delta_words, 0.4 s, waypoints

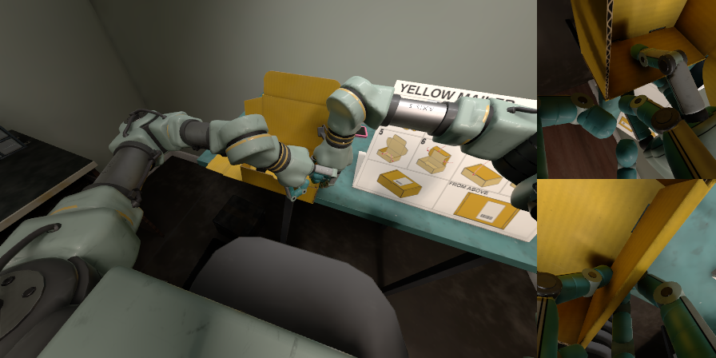R 160 404 338, -1 100 0, 94 0 -35, 7, tips 0 -23 144, 4 -3 147, -5 -3 147. L 123 351 303, 67 70 24, -20 -15 97, 9, tips 0 0 147, 16 -9 108, -16 -9 109. Base. Head 17 49. Camera 442, 0 75 66, 100 0 0

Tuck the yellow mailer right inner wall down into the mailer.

R down 7 tipaway 0 open 25t500516493i467486472m534487472 L right 2 down 8 away 1 open 1t500501500i500500500m500500500
